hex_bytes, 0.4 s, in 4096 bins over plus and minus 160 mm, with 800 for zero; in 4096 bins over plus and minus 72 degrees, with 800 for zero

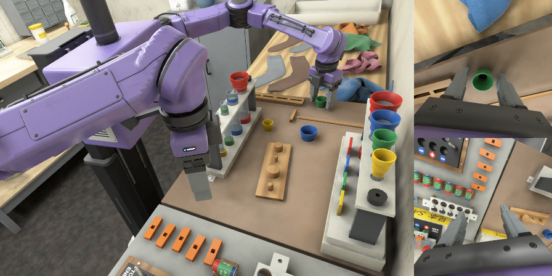R -66 347 324, 0 100 0, -6 0 100, 67. L 314 562 815, -1 100 0, 55 1 -83, 56. Base. Camera 583, -10 63 77, 99 16 0

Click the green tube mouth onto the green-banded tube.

8008008008008008004938027FD8028027FE80EC3A800800800
